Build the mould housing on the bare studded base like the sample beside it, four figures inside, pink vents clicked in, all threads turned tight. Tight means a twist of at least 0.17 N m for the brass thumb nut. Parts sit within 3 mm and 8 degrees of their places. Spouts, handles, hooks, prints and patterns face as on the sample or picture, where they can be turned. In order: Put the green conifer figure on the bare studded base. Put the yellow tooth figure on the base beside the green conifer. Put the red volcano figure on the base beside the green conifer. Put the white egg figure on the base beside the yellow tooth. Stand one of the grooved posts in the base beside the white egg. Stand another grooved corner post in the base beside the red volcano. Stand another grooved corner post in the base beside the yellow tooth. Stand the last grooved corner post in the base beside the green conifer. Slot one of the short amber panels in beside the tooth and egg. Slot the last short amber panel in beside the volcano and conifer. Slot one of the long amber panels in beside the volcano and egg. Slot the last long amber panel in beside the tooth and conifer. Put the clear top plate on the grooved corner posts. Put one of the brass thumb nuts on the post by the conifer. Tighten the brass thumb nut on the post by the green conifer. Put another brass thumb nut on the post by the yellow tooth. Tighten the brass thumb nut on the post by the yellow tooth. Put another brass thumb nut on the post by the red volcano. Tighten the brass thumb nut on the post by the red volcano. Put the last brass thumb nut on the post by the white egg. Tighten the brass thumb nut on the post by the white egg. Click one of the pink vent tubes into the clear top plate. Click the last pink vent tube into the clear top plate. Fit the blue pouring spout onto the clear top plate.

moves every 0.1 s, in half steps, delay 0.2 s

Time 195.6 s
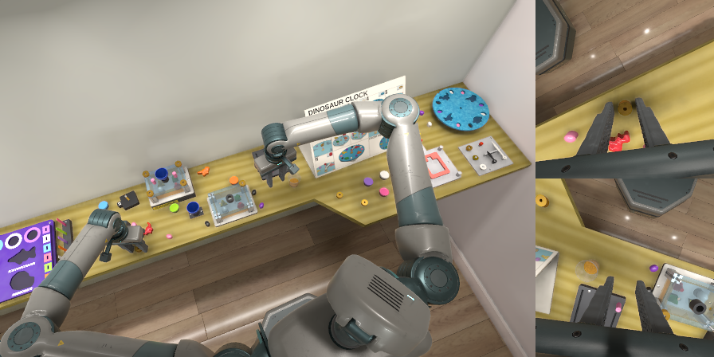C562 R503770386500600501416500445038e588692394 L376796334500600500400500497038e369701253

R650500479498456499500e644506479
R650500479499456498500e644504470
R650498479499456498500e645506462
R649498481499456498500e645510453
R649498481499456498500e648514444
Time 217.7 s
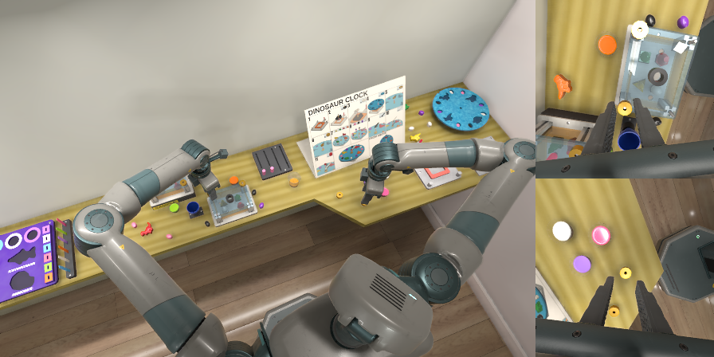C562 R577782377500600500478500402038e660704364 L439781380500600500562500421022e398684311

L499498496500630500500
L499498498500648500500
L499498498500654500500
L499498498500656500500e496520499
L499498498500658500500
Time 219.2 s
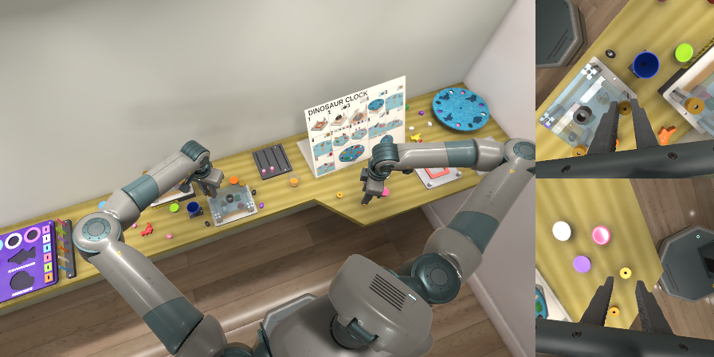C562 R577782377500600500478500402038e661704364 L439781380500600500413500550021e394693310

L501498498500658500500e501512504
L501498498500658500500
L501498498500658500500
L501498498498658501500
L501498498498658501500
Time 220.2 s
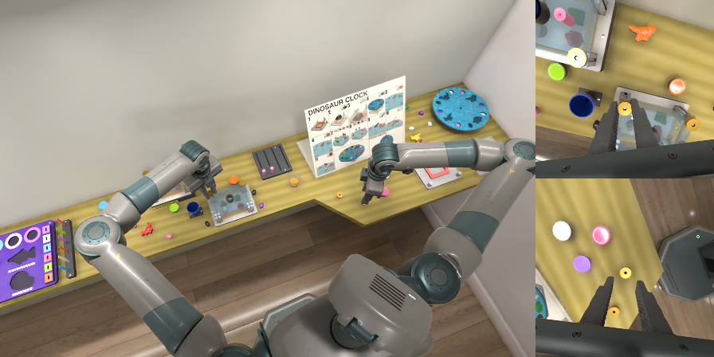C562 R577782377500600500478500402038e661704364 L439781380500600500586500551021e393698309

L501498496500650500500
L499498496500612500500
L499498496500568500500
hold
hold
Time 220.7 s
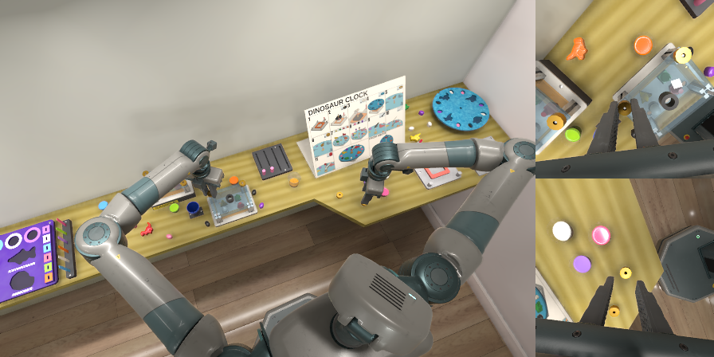C562 R577782377500600500478500402038e661704364 L439781380500600500592500461021e393699309

hold
hold
L499498498500454500510e506492506
L499498498500406500500
L499498498500368500500
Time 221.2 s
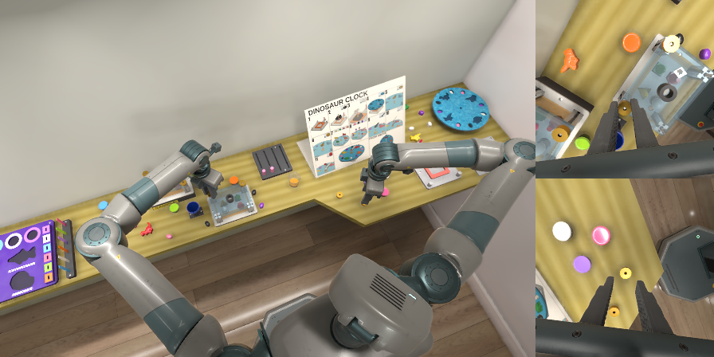C562 R577782377500600500478500402038e661704364 L439781380500600500589500454023e393699309

L499498496500350500500
L499498498500344500500
L499498498500342500500e506490506
L499498498500342500500
L499498498500342500500
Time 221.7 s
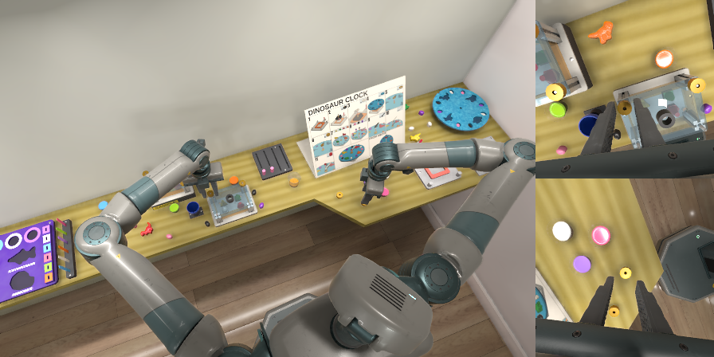C562 R577782377500600500478500402038e661704364 L439781380500600500593500538031e393698309

L501498496500342500500
L501498496500342500500
L499498496500342500500e506488505
L499498498500342500500
L499498498500340500500
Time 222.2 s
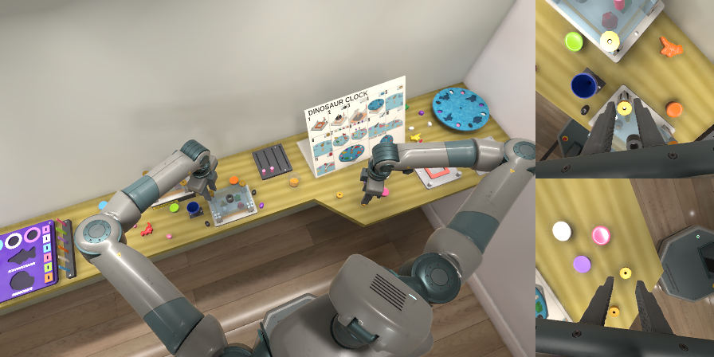C562 R577782377500600500478500402038e661704364 L439781380500600500525500597031e394696310

L499498498500340500500
L499498496502340501500
L499498496502342501500e506488505
L499498496500342500500
L499498498500342500500
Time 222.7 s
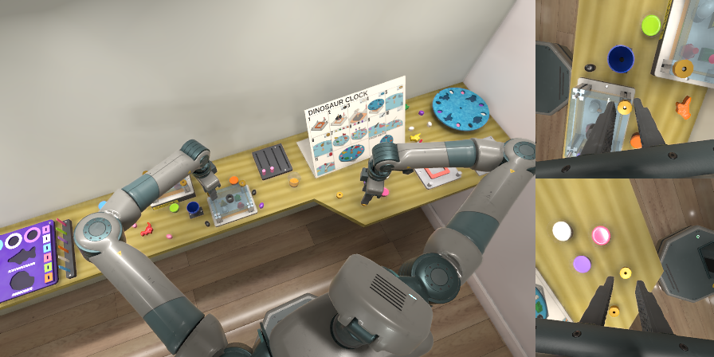C562 R577782377500600500478500402038e661704364 L439781380500600500421500562031e395693310

L499498498500342500500
L499498498500342500500e508484506
L499498498500342500500
L499498498502342499500
L499498496501340502500
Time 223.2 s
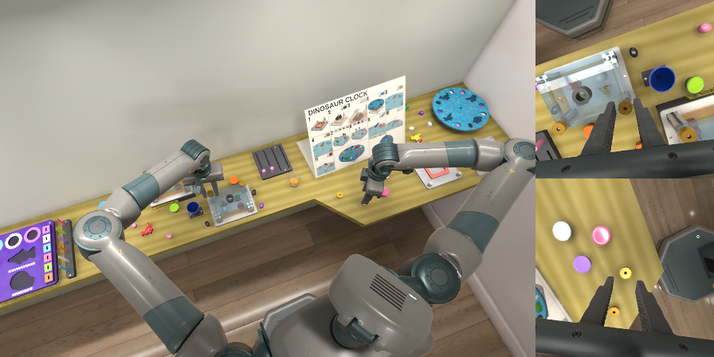C562 R577782377500600500478500402038e661704364 L439781380500600500404500473031e395691310

L499498496501340502500
L499498498500342500500e511482507
L499498496500342500500
L499498496500342500500
L499498496500348500500
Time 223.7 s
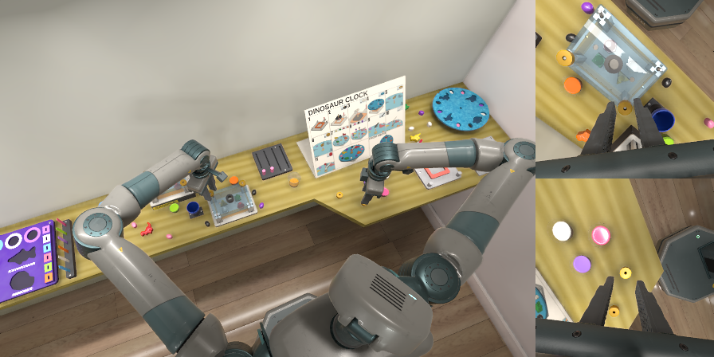C562 R577782377500600500478500402038e661704364 L439781380500600500485500401031e397687311

L499498498500388500500
L499500498500432500500
hold
hold
hold
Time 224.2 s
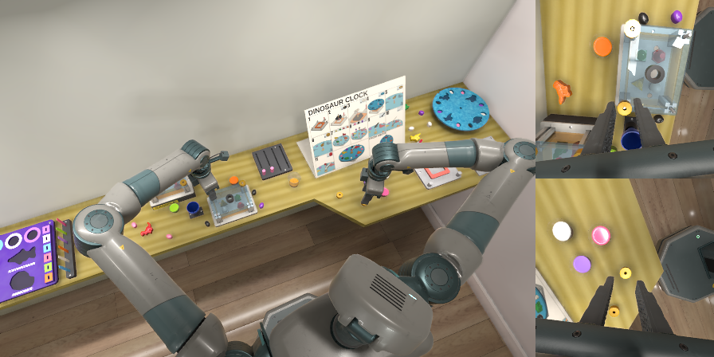C562 R577782377500600500478500402038e661704364 L439781380500600500560500420031e398685311

hold
L499498496500504500469
L499498496500514500500
L499498496500554500500
L499498496500596500500
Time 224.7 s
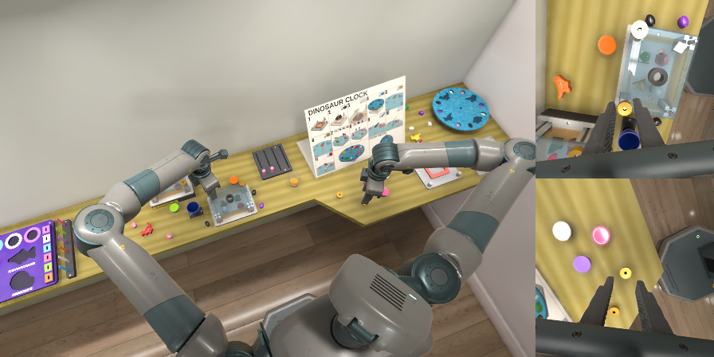C562 R577782377500600500478500402038e661704364 L439781380500600500561500421023e398685311

L499498496500630500500e496518501
L499498496500648500500
L499498498500654500500
L499498498500656500500
L499498498500658500500e496518499
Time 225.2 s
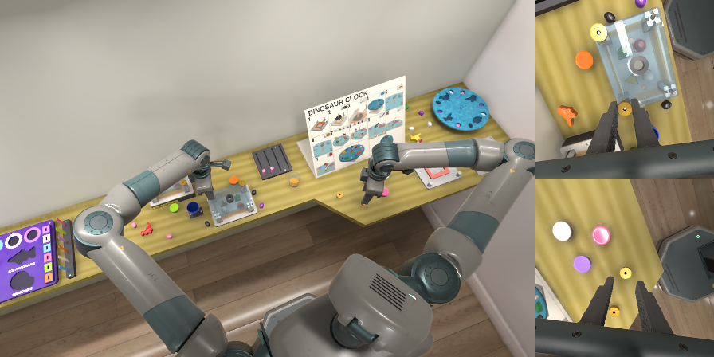C562 R577782377500600500478500402038e661704364 L439781380500600500498500400023e396688311

L499498498500658500500
L499498498500658500500
L499498498500658500500
L499498498500658500500e499516502
L499498498500658500500
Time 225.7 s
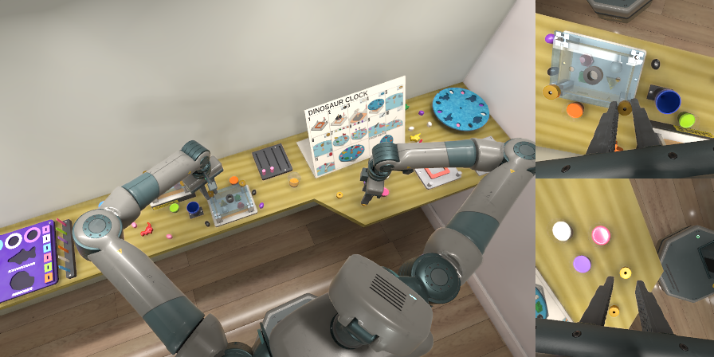C562 R577782377500600500478500402038e661704364 L439781380500600500413500451023e395691310

L499498498500658500500
L499498498500658500500
L499498498500658500500e501514504
L499498498500658500500
L501498498500658500500
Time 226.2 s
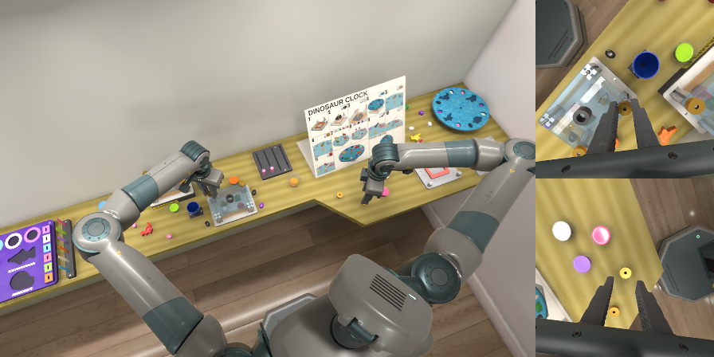C562 R577782377500600500478500402038e660704364 L439781380500600500414500550023e394694309

L501498498500658500500
L501498498500658500500e504508507
L501498498500658500500
L501498498500658500500
L501498498500658500500
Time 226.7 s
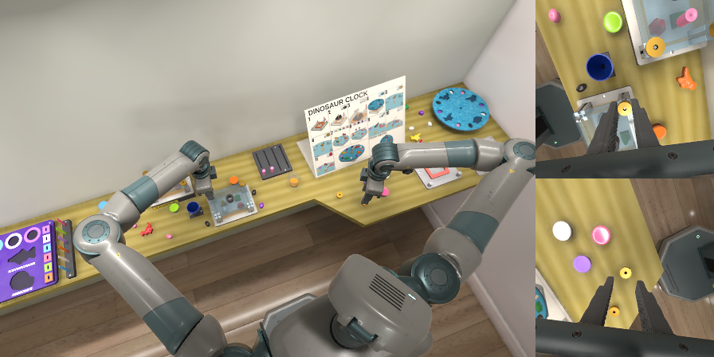C562 R577782377500600500478500402038e661704364 L439781380500600500500500600023e394695309

L501498498501658502500
L501498498500658500500
L501498498500658500500e504506505
L501498498500658500500
L501498496500658500500
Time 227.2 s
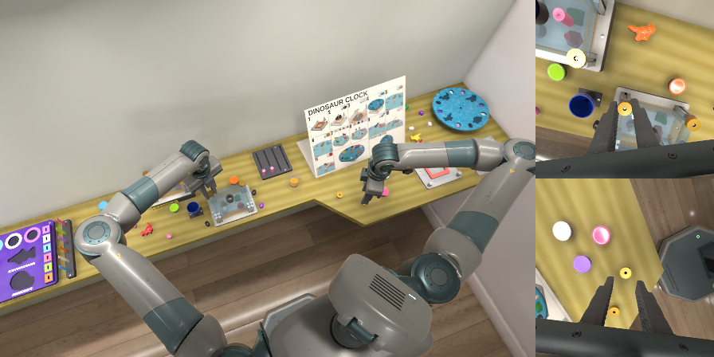C562 R577782377500600500478500402038e661704364 L439781380500600500586500551023e393698309

L501498496500650500500
L501498496500612500500
hold
L499498496500530500500
hold
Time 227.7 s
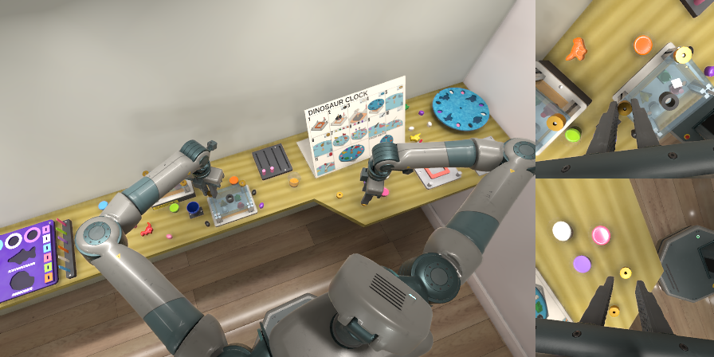C562 R577782377500600500478500402038e661704364 L439781380500600500594500466023e393699309

hold
hold
hold
L499498496500454500510
L499498496500406500509e503496503
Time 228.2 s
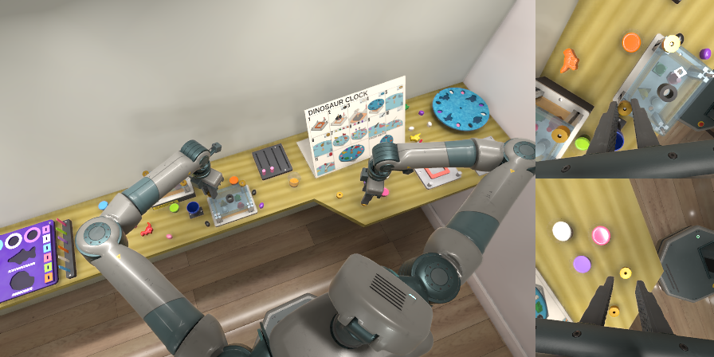C562 R577782377500600500478500402038e661704364 L439781380500600500589500453023e393699309

L499498498500366500500
L499498498500350500500
L499498498500346500500e506490506
L499498498500344500500
L499498498501342502500
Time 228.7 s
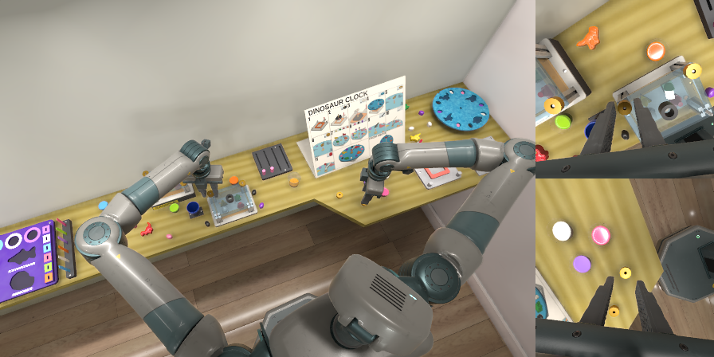C562 R577782377500600500478500402038e660704364 L439781380500600500598500518032e393698309

L499498496500342500500
L499498496500340500500
L499498496502340499500e502490501
L499498498502340499500
L499498498500342500500
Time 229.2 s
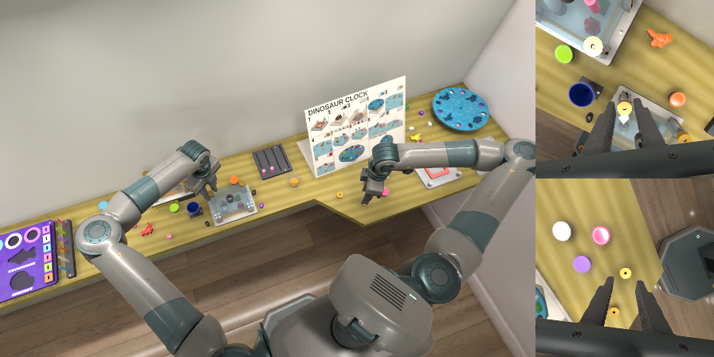C562 R577782377500600500478500402038e660704364 L439781380500600500544500590032e394697310

L499498498500342500500
L499498496500342500500e506488505
L499498498500342500500
L499498498500342500500
L499498498500342500500
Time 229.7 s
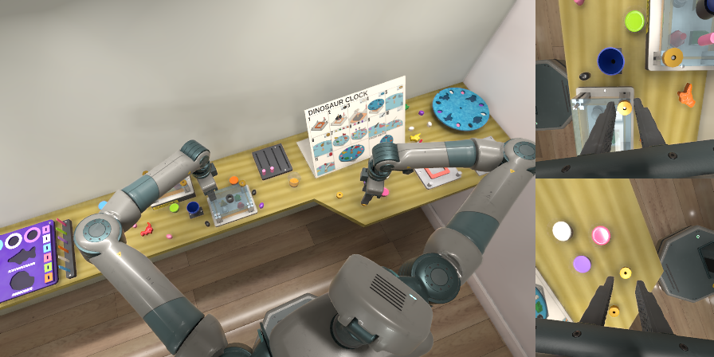C562 R577782377500600500478500402038e661704364 L439781380500600500436500577032e394694310

L499498496500340500500e506488505
L499498496501340502500
L499498496501342502500
L499498498501342502500
L499498498502342499500e507482504
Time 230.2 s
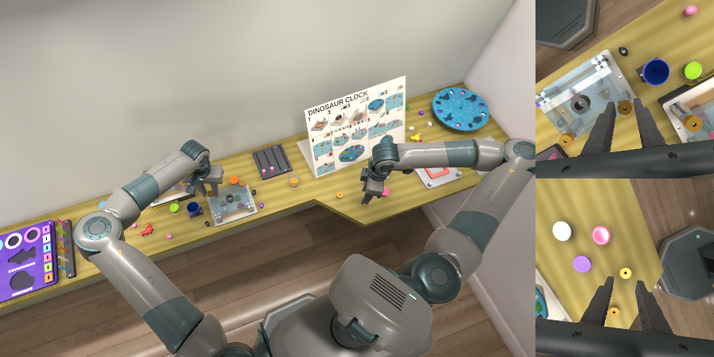C562 R577782377500600500478500402038e660704364 L439781380500600500401500483032e395691310

L499498498502342499500
L499498496500342500500
L501498498500342500500
L499498496500340500500
L499498498500340500500
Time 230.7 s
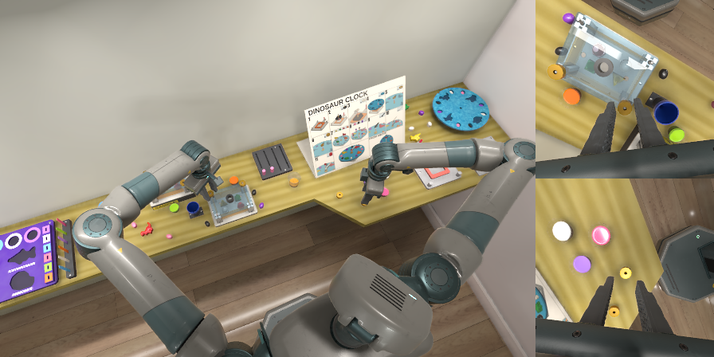C562 R577782377500600500478500402038e660704364 L439781380500600500455500411032e396689310

L499498496500348500500
L499498496500388500500e508488506
L499498496500434500500
hold
hold
